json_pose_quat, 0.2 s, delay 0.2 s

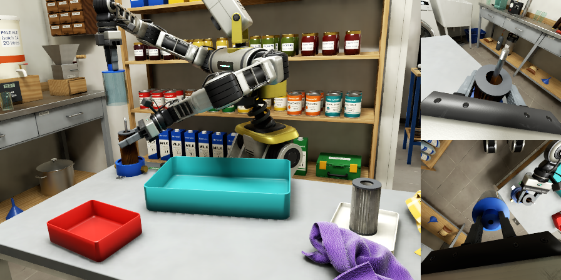R 501 -135 346, -1 0 -100, -20 98 0, 34. L 536 41 110, 90 -19 -39, -20 -98 0, 56. Base. Camera 759 1150 421, -43 -86 -28, -89 46 -5
{"right": {"position": [0.501, -0.135, 0.346], "rotation": [0.003, 0.099, -0.995, 0.000], "gripper": 0.034}, "left": {"position": [0.536, 0.041, 0.110], "rotation": [0.057, 0.829, -0.085, 0.549], "gripper": 0.056}, "base": [0.000, 0.000, 0.000]}

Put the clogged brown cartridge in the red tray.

{"right": {"position": [0.501, -0.135, 0.347], "gripper": 0.000}, "left": {"position": [0.536, 0.041, 0.148], "rotation": [0.058, 0.830, -0.085, 0.549], "gripper": 0.046}}
